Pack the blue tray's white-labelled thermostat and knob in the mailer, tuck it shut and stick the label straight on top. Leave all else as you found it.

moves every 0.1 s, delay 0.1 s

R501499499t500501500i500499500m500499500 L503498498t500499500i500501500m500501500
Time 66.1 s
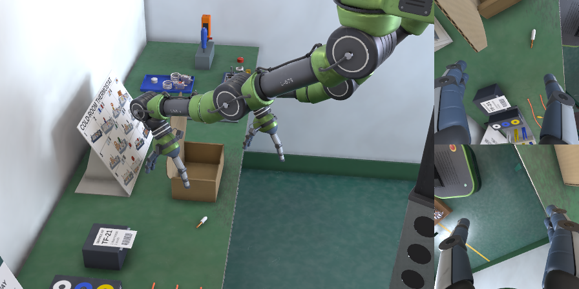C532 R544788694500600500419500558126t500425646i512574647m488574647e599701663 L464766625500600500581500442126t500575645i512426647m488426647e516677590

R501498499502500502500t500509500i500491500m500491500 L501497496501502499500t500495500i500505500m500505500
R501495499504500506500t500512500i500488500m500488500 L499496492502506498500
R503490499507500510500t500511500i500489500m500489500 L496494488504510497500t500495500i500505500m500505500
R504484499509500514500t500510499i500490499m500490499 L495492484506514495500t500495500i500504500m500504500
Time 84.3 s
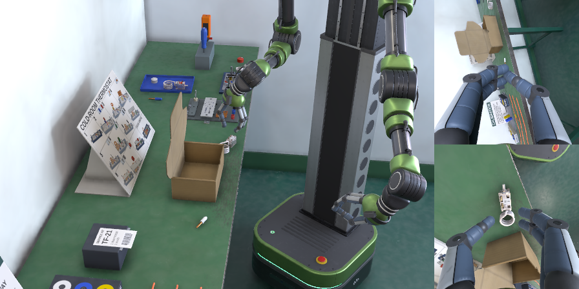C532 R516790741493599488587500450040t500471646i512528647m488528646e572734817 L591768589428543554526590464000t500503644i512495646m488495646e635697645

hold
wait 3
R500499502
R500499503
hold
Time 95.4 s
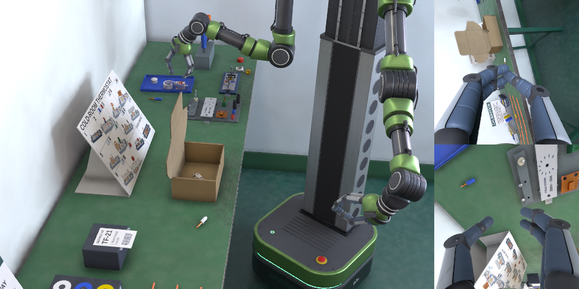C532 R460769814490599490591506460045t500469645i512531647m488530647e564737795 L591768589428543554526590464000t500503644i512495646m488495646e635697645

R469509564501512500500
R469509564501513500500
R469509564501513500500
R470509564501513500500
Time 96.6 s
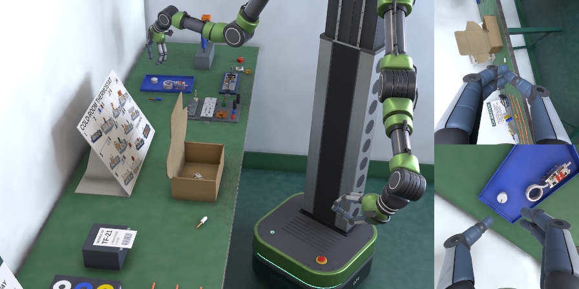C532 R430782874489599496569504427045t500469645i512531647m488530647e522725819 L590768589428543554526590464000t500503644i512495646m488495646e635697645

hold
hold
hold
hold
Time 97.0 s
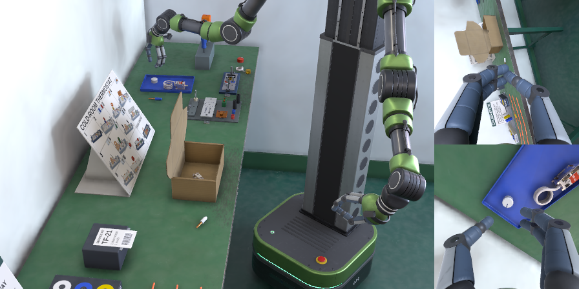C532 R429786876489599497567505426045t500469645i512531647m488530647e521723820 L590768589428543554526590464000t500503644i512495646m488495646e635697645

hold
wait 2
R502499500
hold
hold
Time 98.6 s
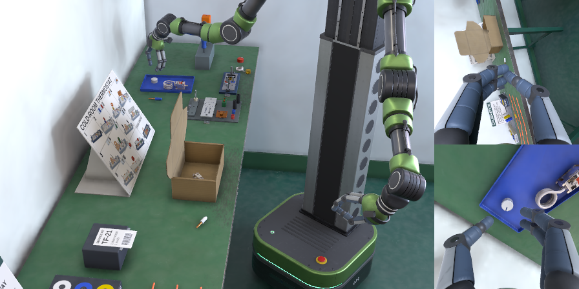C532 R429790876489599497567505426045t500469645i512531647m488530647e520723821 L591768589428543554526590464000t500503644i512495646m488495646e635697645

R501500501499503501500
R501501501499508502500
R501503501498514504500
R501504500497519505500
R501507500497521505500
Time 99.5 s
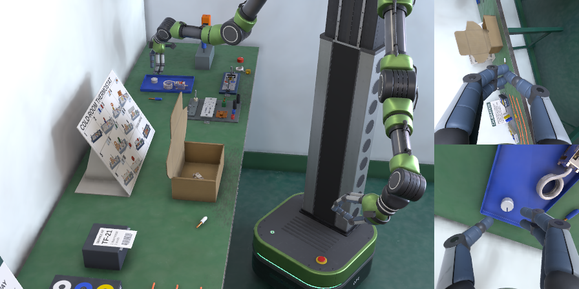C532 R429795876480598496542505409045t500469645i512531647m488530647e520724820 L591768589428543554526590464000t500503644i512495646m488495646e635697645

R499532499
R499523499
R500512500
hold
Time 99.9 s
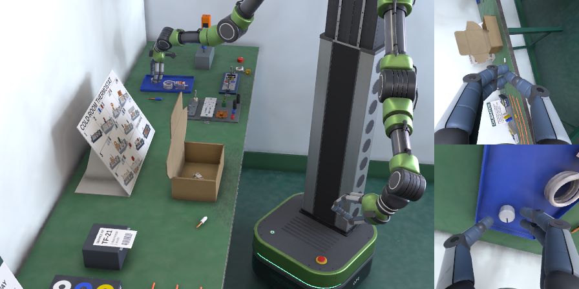C532 R428805875479598496537505407045t500469645i512531647m488530647e517721821 L590768589428543554526590464000t500503644i512495646m488495646e635697645

hold
Ri500499500
hold
Rt500503501i500495500m500495500
Rt500504501i500494500
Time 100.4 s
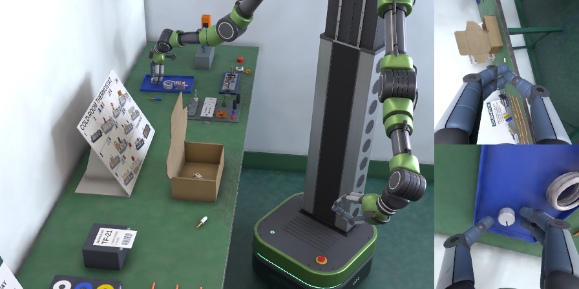C532 R428806875479598497537505407045t500469645i512531647m488530647e516721821 L591768589428543554526590464000t500503644i512495646m488495646e635697645

Rt500504501i500494500m500495500
Rt500506500i500494500m500495500
Rt500506500i500494500m500495500
Rt500506500i500494500m500495500
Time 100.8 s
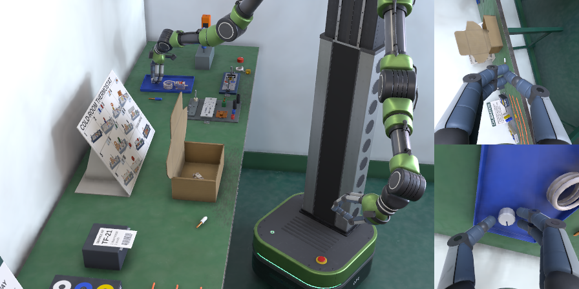C532 R428806875479598497537505407035t500473646i512524647m488525647e516721821 L590768589428543554526590464000t500503644i512495646m488495646e635697645

Rt500506500i500494500m500495500
Rt500506500i500494500m500495500
Rt500501500i500499500m500495500
Rt500503499i500497499m500499500
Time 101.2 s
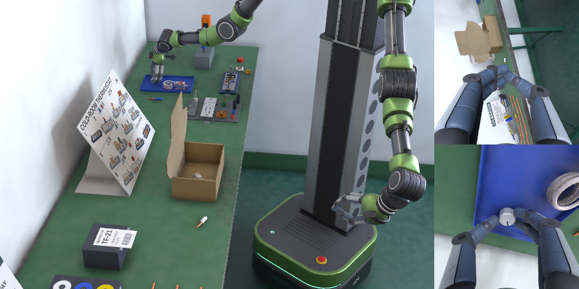C532 R428806875479598497537505407024t500479646i512520648m488520647e516721821 L591768589428543554526590464000t500503644i512495646m488495646e635697645

Rt500508497i500494497m500496498
Rt500513495i500490496m500493497
R500498501t500514495i500489496m500491497
R500488501
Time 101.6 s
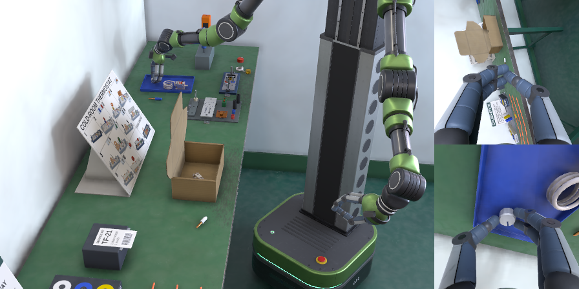C532 R428806875479598497537505407022t500480646i512519647m488519647e516721821 L591768589428543554526590464000t500503644i512495646m488495646e635697645

R500475501t500512496m500491497
R502459500
R505447501500499500500
R509438502500497500500
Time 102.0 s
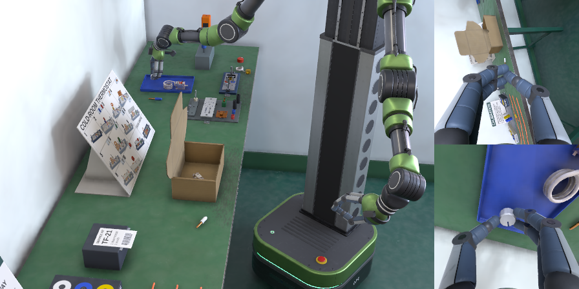C532 R428800875479598497537505407021t500481645i512519647m488519647e518722820 L590768589428543554526590464000t500503644i512495646m488495646e635697645

R514434503500495500500t500513495i500488496m500490496
R518433504500493500500m500489496
R521433504500492500500
R524434499499491500500
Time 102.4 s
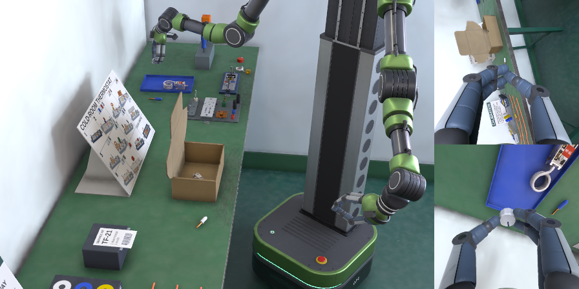C532 R431779876479598496541505409021t500481645i512519647m488519646e524726818 L591768589428543554526590464000t500503644i512495646m488495646e635697645

R526437492499490500500
R528445478499489499500
R529455464500489499500
R528469450500489499500
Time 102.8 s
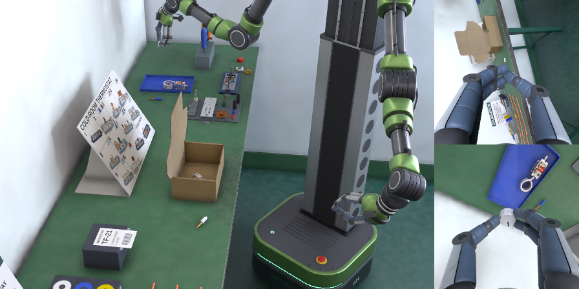C532 R439758874479598494551505414021t500481645i512519647m488519646e529728817 L591768589428543554526590464000t500503644i512495646m488495646e635697645

R527482441500490500500
R526492436499491500500
R524498434499491500500
R524500434499491500500
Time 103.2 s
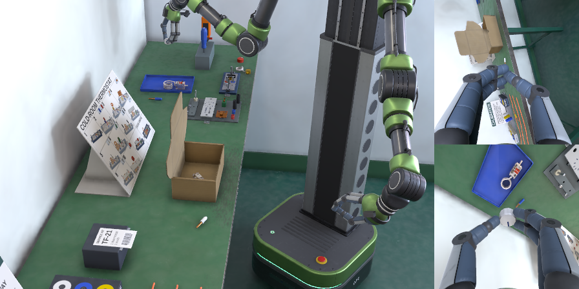C532 R448750856480598492561506421021t500481645i512519647m488519646e538733809 L591768589428543554526590464000t500503644i512495646m488495646e635697645

R523501434499491500500
R523500434499491499500
R523500434499491499500
R523500434499491500500
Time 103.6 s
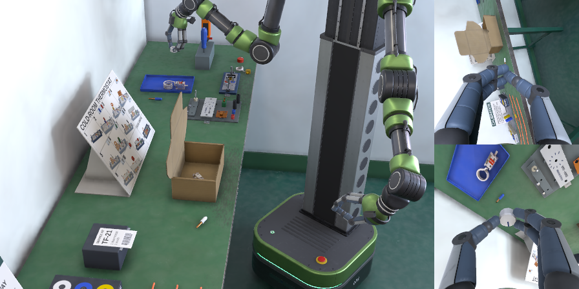C532 R456750834481598490568506427021t500481645i512519647m488519646e550736800 L591768589428543554526590464000t500503644i512495646m488495646e635697645

R524500434499492500500
R524500435499492500500
R523500435499491500500
R523500435499491500500
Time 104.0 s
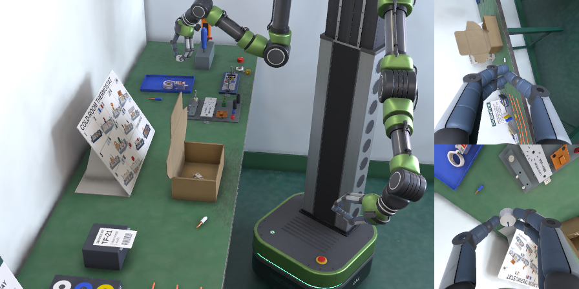C532 R464750812482598488575506434021t500481645i512519647m488519646e562737795 L591768589428543554526590464000t500503644i512495646m488495646e635697645

R523500435499491500500
R523500435499491500500
R523500435499491499500
R523500435499491499500
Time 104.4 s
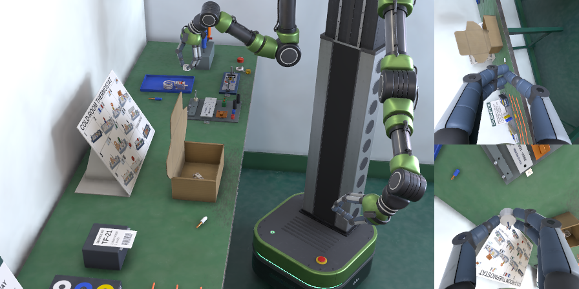C532 R472750789483598487581506442021t500481645i512519647m488519646e571736797 L591768589428543554526590464000t500503644i512495646m488495646e635697645

R523500435499491499500
R523500435499491500500
R522500435499492500500
R522500435499492500500
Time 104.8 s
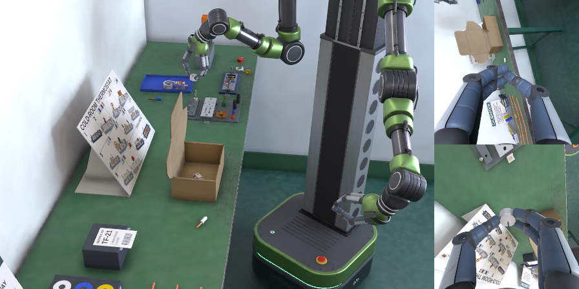C532 R480750767485598485587505451021t500481645i512519647m488519646e572736801 L591768589428543554526590464000t500503644i512495646m488495646e635697645

R522500435499491500500
R522501434499491500500
R521503434499491499500
R519508434499491499500
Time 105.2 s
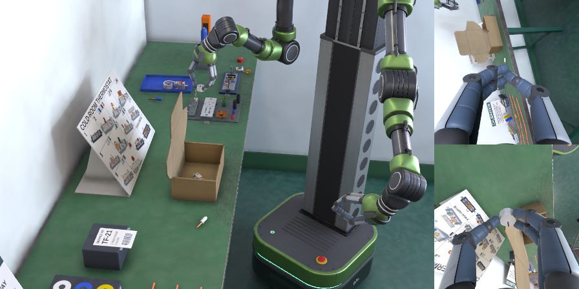C532 R487750745486598484591506459021t500481645i512519647m488519646e567736800 L591768589428543554526590464000t500503644i512495646m488495646e635697645

R516513435499490499500
R511521437499490500500
R507527439499490500500
R502535442499490500500
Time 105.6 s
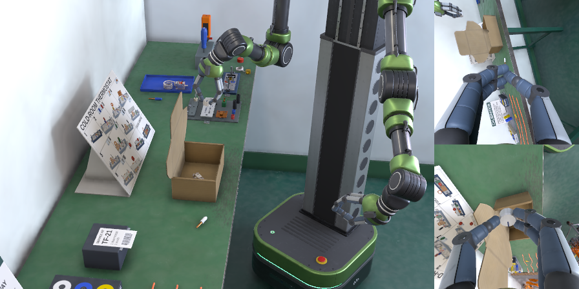C532 R493754723489598482595505469021t500481645i512519647m488519646e560737793 L591768589428543554526590464000t500503644i512495646m488495646e635697646

R498540447499490500500
R494543454499491499500
R492542462499492499500
R492535472499494500500
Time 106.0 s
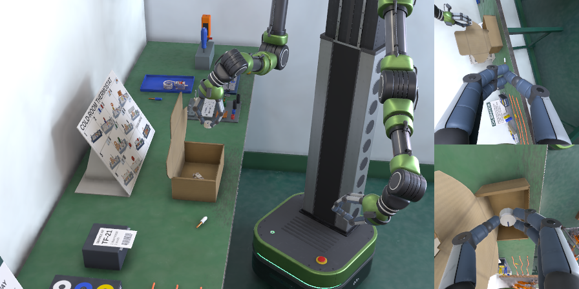C532 R493766704491598481598505480021t500481645i512519647m488519646e556736785 L591768589428543554526590464000t500503644i512495646m488495646e635698646

R493527480499496500500
R496517489
hold
hold
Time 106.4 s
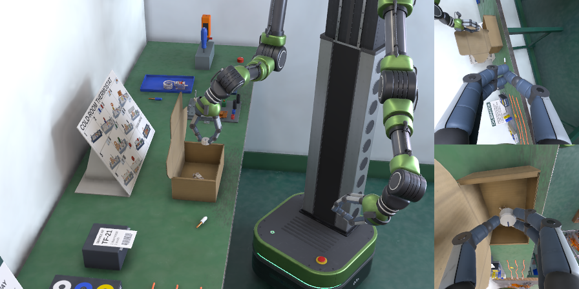C532 R491776696492598480599505485021t500481645i512519647m488519646e553735780 L591768589428543554526590464000t500503644i512495646m488495646e635698646

hold
Rt500512496i500487496
hold
hold
hold
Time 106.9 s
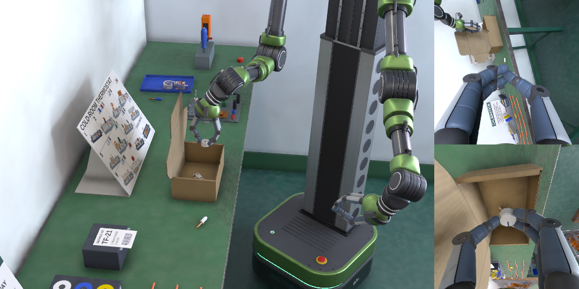C532 R491777695492598480599505486021t500481645i512519647m488519646e553735780 L591768589428543554526590464000t500503644i512495646m488495646e635698646

R499499502
hold
R499499502
hold
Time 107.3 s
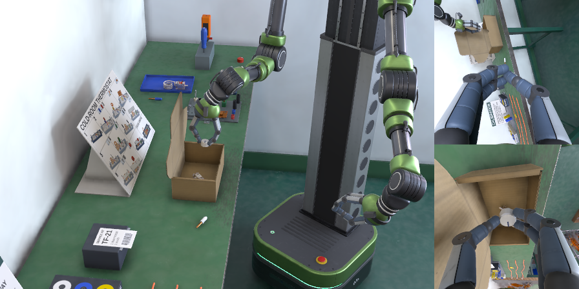C532 R491777696492598480599505486021t500481645i512519647m488519646e553735780 L591768589428543554526590464000t500503644i512495646m488495646e635698646

hold
R497509502
R495519502
R492531503
R491538503
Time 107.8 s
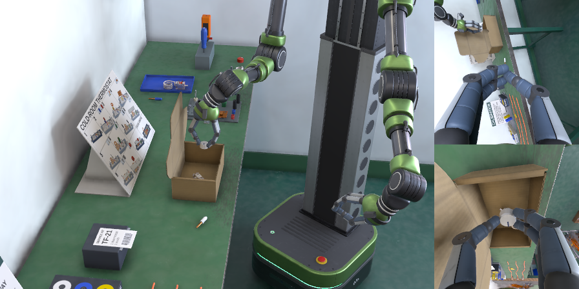C532 R490781696493598480599505486021t500481645i512519647m488519646e553735780 L591768589428543554526590464000t500503644i512495646m488495646e635698646

R492543503
R494545502
R497542502
R498538502
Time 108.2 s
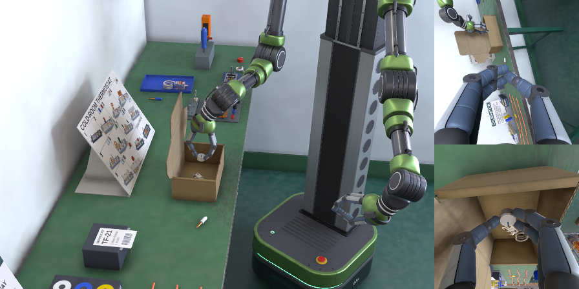C532 R487795696493598480599505486021t500481645i512519647m488519646e552735780 L591768589428543554526590464000t500503644i512495646m488495646e635698646

R499530502
R500523502
R500514501
hold
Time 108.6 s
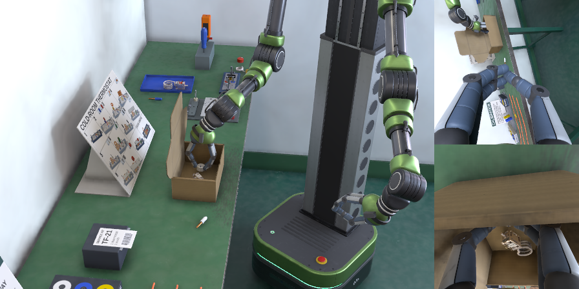C532 R487805696493598480599505486021t500481645i512519647m488519646e552735779 L591768589428543554526590464000t500503644i512495646m488495646e635698646

hold
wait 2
R500498501t500506498i500494498m500494498
Rt500499500i500499500m500499500
R500497501t500499500i500502500m500502500
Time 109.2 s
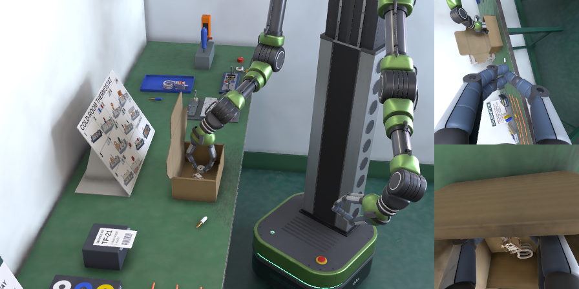C532 R487806696492598480599505486021t500480645i512519647m488519646e551734778 L591768589428543554526590464000t500503644i512495646m488495646e635698646

R500495502t500498500i500503500m500503500
R500487502t500497500i500504500m500504500
R500476502t500492500i500509500m500508500
R501461501t500492500i500509500m500508500
